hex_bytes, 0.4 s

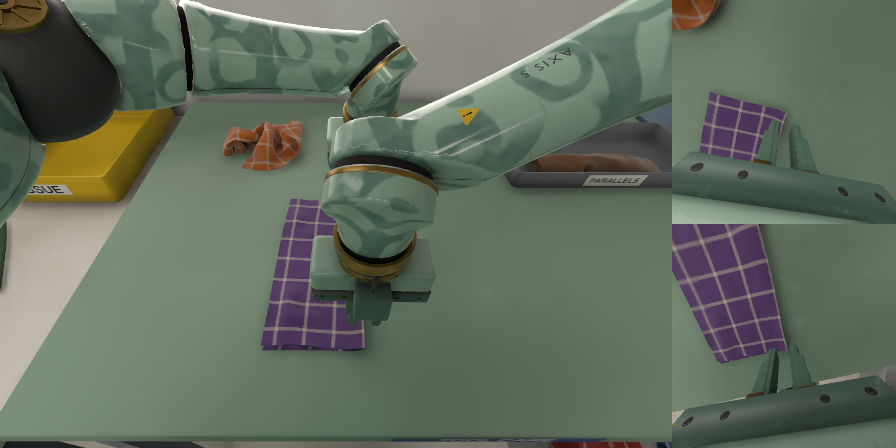R 34 354 174, 1 100 1, 100 -1 -3, 16. L 45 351 408, 1 98 21, 100 0 -3, 16. Base. Head 0 48. Camera 1280, 0 74 67, 100 0 0

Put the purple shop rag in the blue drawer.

8648877A485182D6775977DA6F97807557E1980580800800800800800
